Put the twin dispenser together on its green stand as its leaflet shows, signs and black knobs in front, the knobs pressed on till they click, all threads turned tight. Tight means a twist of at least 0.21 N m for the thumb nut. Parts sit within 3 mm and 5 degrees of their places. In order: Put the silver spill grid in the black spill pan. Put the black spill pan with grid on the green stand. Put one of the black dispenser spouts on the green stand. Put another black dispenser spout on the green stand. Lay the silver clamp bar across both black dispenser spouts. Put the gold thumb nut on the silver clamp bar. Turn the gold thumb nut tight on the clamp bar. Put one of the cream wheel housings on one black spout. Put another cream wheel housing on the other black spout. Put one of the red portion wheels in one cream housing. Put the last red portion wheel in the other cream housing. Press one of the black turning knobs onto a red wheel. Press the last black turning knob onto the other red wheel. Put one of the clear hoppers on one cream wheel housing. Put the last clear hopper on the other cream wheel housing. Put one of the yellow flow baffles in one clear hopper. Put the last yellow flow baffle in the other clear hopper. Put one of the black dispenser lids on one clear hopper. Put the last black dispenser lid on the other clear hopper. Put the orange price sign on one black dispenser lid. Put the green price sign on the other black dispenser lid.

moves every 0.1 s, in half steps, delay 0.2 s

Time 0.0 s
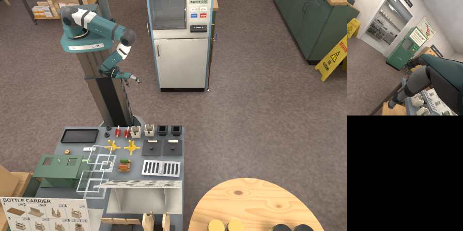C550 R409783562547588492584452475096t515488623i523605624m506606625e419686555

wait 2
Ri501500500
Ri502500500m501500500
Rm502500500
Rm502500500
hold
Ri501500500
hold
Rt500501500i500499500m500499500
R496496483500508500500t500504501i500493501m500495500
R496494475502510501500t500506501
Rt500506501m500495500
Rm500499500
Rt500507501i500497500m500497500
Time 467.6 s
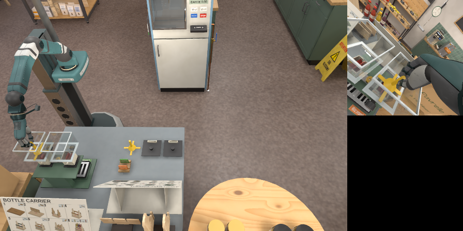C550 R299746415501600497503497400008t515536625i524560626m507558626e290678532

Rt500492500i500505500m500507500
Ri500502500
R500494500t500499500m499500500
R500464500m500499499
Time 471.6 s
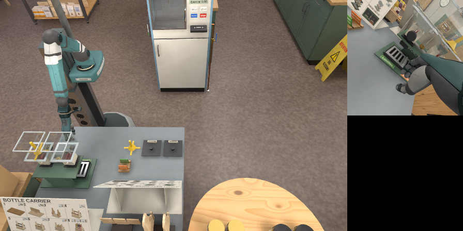C550 R323799461500600500497500400029t515525625i524569625m506568625e322672537

B574500500
B574500500
B573500500
B570500501
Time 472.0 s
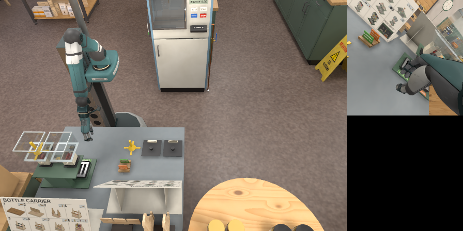C550 R354799460500600500497500400029t515525625i524569625m506568625e352672536

B567500501
B561500500
B556500500
B549500500
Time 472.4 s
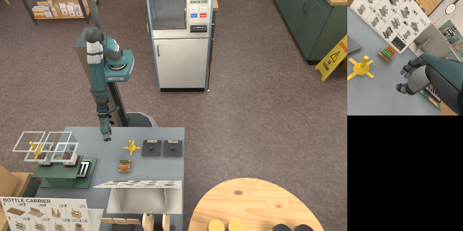C550 R383799459500600500497500400029t515525625i524569625m506568625e381672536

B542500500
B534500500
B525500501
B516500501
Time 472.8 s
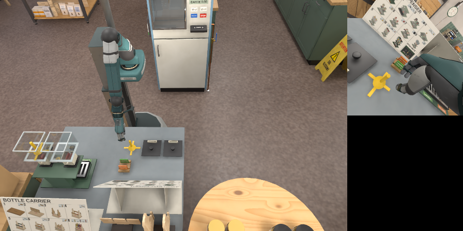C550 R404799459500600500497500400029t515525625i524569625m506568625e402672535

B507500500
hold
hold
R498518496501502498500
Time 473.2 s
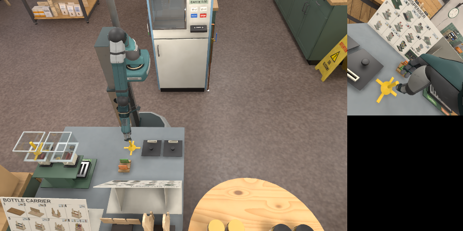C550 R412799459500600500498500400029t515525625i524569625m506568625e410672535

R497532492501504498500
R497526492
hold
hold
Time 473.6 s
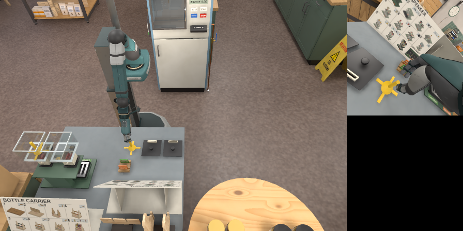C550 R411802458500600500496500400029t515525625i524569625m506568625e409674532

hold
hold
hold
R500500500
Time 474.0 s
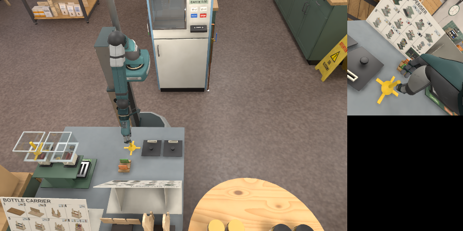C550 R411803457501600500496500400029t515525625i524569625m506568625e409675532

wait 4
R503500500
hold
hold
hold
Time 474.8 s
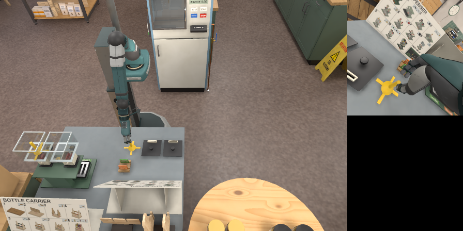C550 R411803457501600500496500400029t515525625i524569625m506568625e409675531

R494522500
R492542501
R494544500
R498530499
R499514502
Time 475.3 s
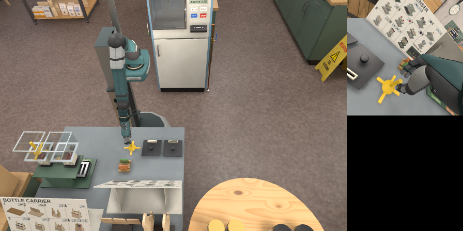C550 R410808457500600500496500400029t515525625i524569625m506568625e409678529

hold
R500500500
Rt500506500i500496500m500495500
hold
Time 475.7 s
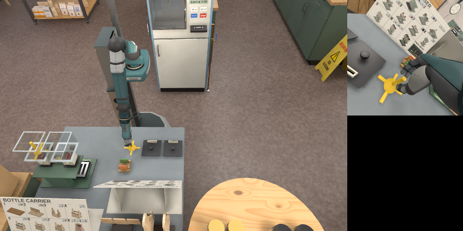C550 R410812457500600500496500400029t515525625i524569625m506568625e409681526

Rt500506500i500495500m500495500
Rt500505500i500495500m500495500
Rt500505500i500495500m500495500
Rt500505500i500495500m500495500
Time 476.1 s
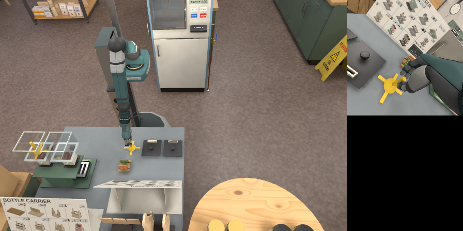C550 R410812457500600500496500400018t515531625i524564625m506563625e409681526

Rt500505500i500495500m500495500
Rt500501500i500495500m500497500
Ri500495500m500500499
Rt500503499i500499500m500498499
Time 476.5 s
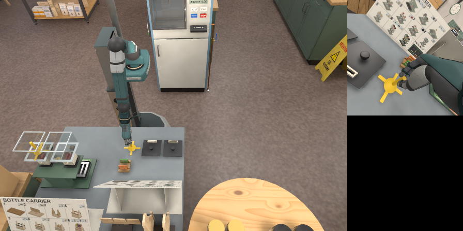C550 R410812457500600500496500400008t515535625i524558625m506558626e409681526

Rt501508498i499499499m500496499
Rt501511497i499498499m500495499
Ri499497499m500495498
hold
hold
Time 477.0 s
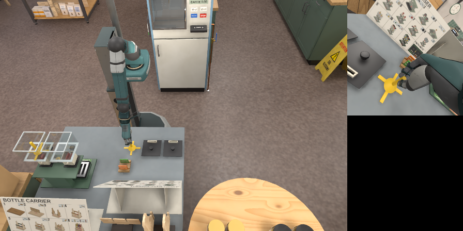C550 R410812457500600500496500400006t515536625i524557626m506558626e409681526

R498468499
R495436493498502499500
R489412479500508494500
R481406467501514493500
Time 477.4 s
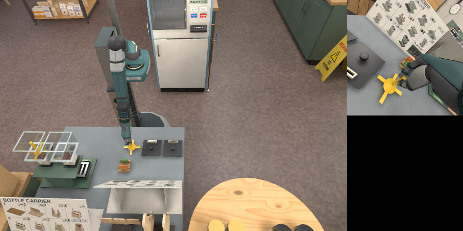C550 R410807457500600500496500400006t515536625i524557626m506558626e409679528

R475400456502518491500i499496498
R472398454504518490500
R472398454504518490500
R472398454502518491500i499497499
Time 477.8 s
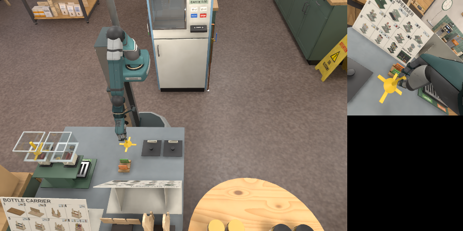C550 R406788450506600500485501401006t515536625i524556625m506558626e408671537

R470398455501518490500
R470398455501518490500
R470400455502518491500
R472398454502518491500
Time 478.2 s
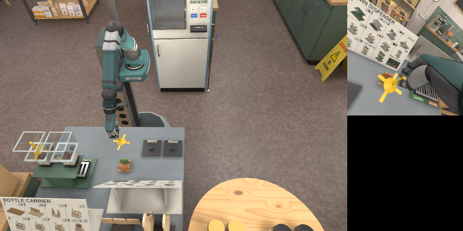C550 R401767440513599501473504404006t515536625i524557625m506558626e406666542

R472398454501518490500
R473398455499518492500
R472400454499516492500
R472400454502516491500
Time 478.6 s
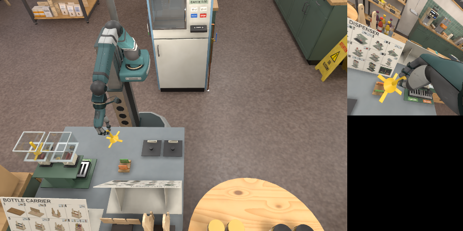C550 R395746431520598500461508408006t515536625i524557625m506558626e405666543

R472400454502518491500
R473400455501518490500
R475408459499516492500t500509497
R476414460501514493500t500510497i499496499m500494498
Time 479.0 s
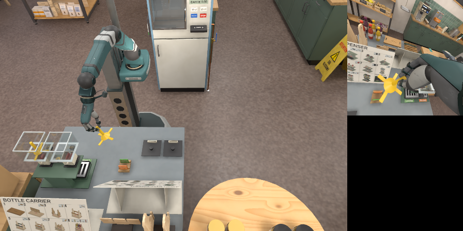C550 R390725421526597498451512414006t515536625i524557625m506558626e402670538

R483436471500510494500t500511496i499495498m500494497
R492468485
Rm499493497
hold
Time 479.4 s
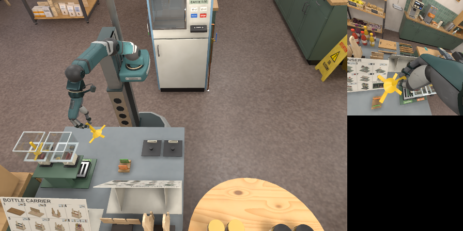C550 R385710414530595496444515419005t515537624i524556625m507558626e399682527

R501500498500500500500i499496499
Rt500509497m500494497
Rt500508498i500497499m500495498
hold
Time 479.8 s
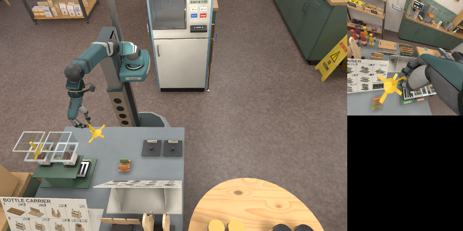C550 R385709414530595496444515419005t515537624i524557625m506557626e399683525

B498500501
B490500502
R499500502 B477500504
B464500506
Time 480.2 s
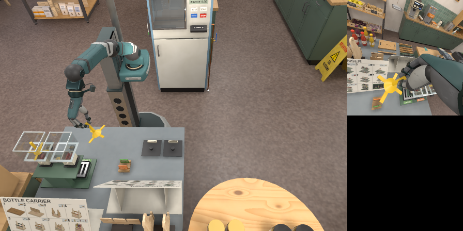C550 R386709414530595496444514419006t515536625i524556625m506558626e399683525

B453500508
Rt500509497i499497499 B444500509
B437499510
Rm500494497 B433499511
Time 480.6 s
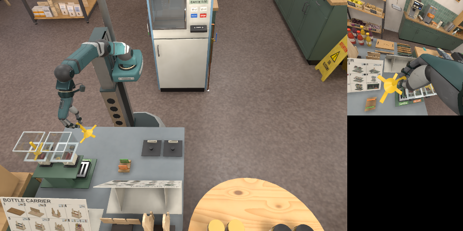C550 R373710415530595497445514418006t515536625i524556625m506558626e386683526

B432499511
B433499510
Rt500510497 B437499510
B443500508
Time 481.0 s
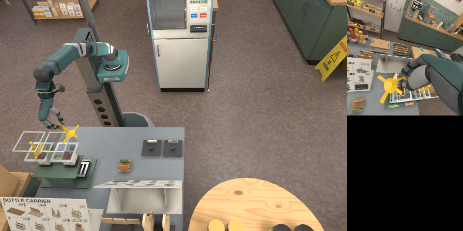C550 R351710414530595498448514416006t515536625i524556625m507558626e362683526

B451500507
Rt501510497 B462500506
B474500505
Rt501511497i499496499 B487500502
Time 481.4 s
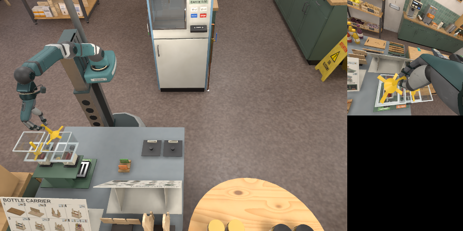C550 R332710413531595498450515415006t515536625i524556625m507558626e339683525

hold
Rm499493497
hold
hold
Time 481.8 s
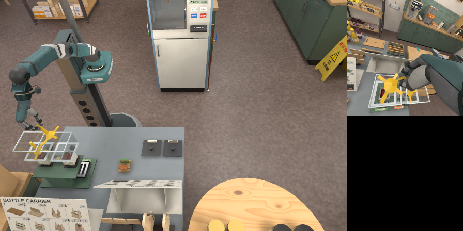C550 R329710413530595499450515414005t515537625i524556625m507558626e333683525

hold
hold
R504522501t500508498i499497499m500495498
R504542501500498500500
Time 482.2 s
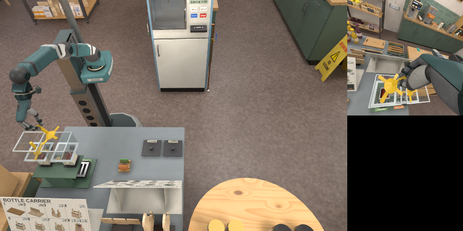C550 R329710413530595498450514414005t515537625i524556625m506558626e333683525

R503534503
Rt500509497
hold
hold
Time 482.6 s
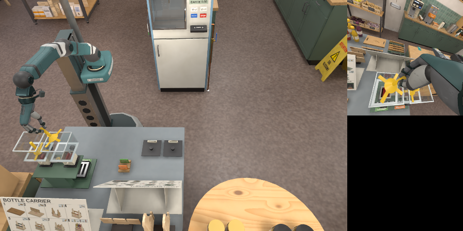C550 R329715413530595499451514414006t515536625i524556625m506558626e334680527

hold
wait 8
R502502504499498502500
R503504508496498502500
hold
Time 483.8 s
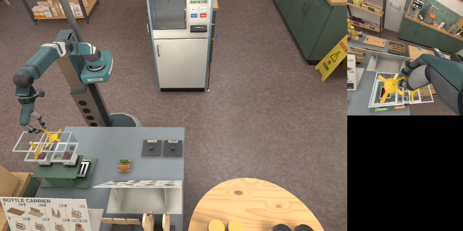C550 R329715413530595499451514414006t515537625i524556625m506558626e334680527

hold
hold
hold
hold
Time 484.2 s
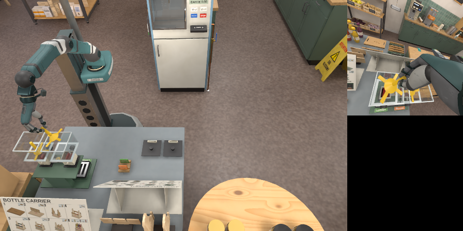C550 R330716414529596497452512413006t515537625i524556625m506558626e334677530

hold
hold
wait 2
R501518498
R501538496
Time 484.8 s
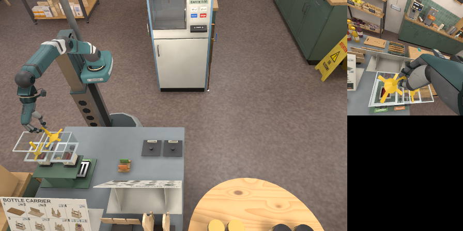C550 R330716414529596497452513413006t515537625i524556625m506558626e334677530

R501554496
R500560497
R503556500499494504500
R506548500498486509500
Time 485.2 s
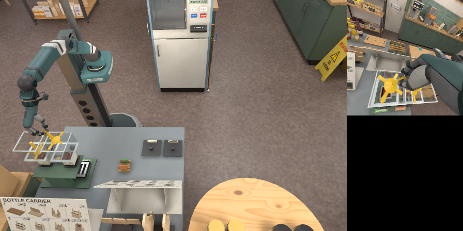C550 R330721414530596497452513413006t515537625i524556625m506558626e334677530

R511538499498476514500
R515532498497472519500
R515530498496468520500
R517528499496468520500
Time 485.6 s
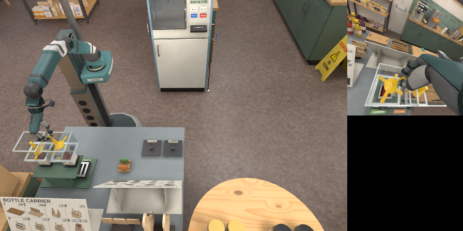C550 R331733413524597499459509409006t515537625i524556625m506558626e335677530

R518530500496468520500
R519530503496470520500
R516530503495474517500
R511526502497480513500
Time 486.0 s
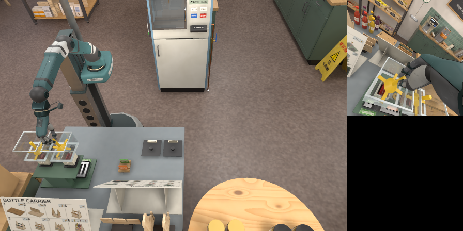C550 R333738413512599500478503403006t515537625i524556625m506558626e336677530

R507518501499488507500
hold
R502500501
hold
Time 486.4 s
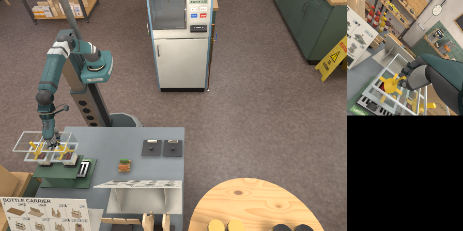C550 R335744413500600499494499400006t515537625i524556625m506558626e337677530

hold
hold
R498508499
R497514497502500501500
R497512497
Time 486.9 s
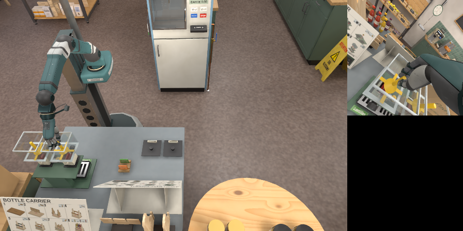C550 R336745414500600499495499400006t515537625i524556625m506558626e337677530

hold
R500500503500500500500
hold
R500500500
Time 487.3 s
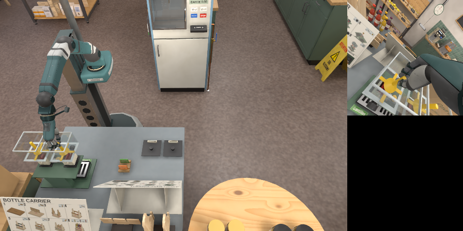C550 R335747413500600500495500400006t515536625i524556625m506558626e337678529

hold
R497500500500504497500
R494500500500506497500
Rt500507498
hold
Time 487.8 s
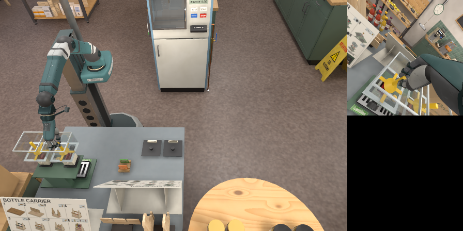C550 R335747413500600500494500400006t515537625i524556625m506558626e337678529

hold
Rt500504499i500498499m500497499
Rt500501500i500501500m500500501
Rt500498500i500502500m500502500
Rt500496500i500504500m500504500
Rt500490499i501510500m500510499
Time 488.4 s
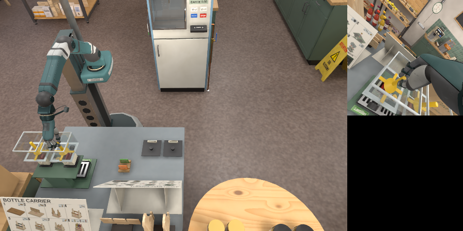C550 R335747413501600499493500400007t515535625i524557625m506559626e337678529

Ri500510500
Ri499506500m500505499
Rt500498500
R500480500
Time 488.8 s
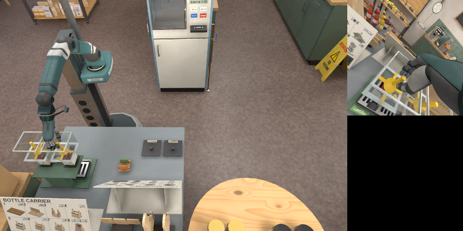C550 R335747413501600499493500400026t515527624i525567625m506568625e337678529

R500444500t500501500
R505426518500500500500t500493500i500507500m500507500
R516434549500498500500
R525454578500496500500
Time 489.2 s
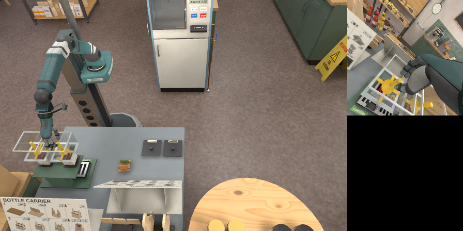C550 R335740413501600499493499400027t515526624i524568625m506568625e337677530

R530470596502494501500
R532490600502494501500
R532514600502494501500
R530544585503494500500
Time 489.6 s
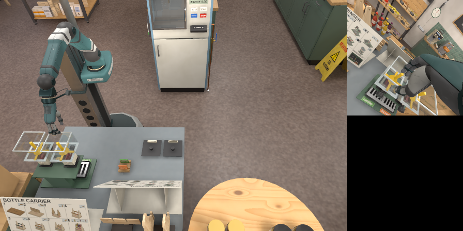C550 R340731430501600499496499400041t515519624i524575625m506575625e339665544

R525574559503494500500
R521598534
R517608520502496501500
R515610516
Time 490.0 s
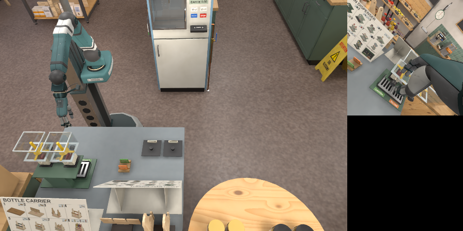C550 R345742445500600500500500400041t515519624i524575625m506575625e340658557

R514610515500498500500
R515610513500498500500
R515610513500496500500
R514610515
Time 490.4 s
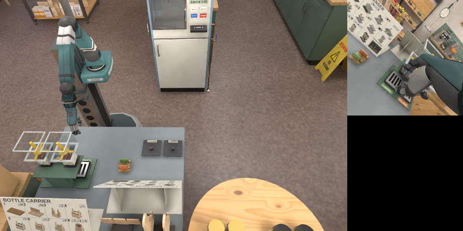C550 R348765448500600500502500400041t515519624i524575625m506575625e341661550

R512608513500498500500
R512608513500496500500
R514608515
R514610515500496500500
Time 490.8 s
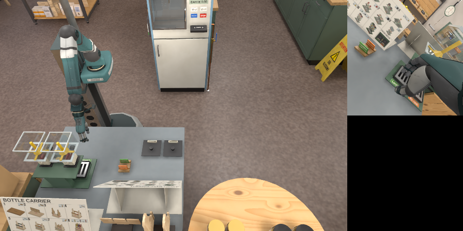C550 R350788451500600500504500400041t515519624i524575625m506575625e343668540

R514610515
R511586512
R505542507
hold
